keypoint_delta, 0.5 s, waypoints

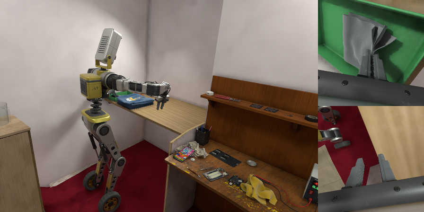R 38 523 1495, -15 97 21, 81 0 59, 30. L -475 623 2133, 34 84 42, -59 54 -60, 4. Base. Camera 1492, 2 32 95, 100 -6 0

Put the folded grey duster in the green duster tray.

R500500500 L496502495490508491508491509 B500500500
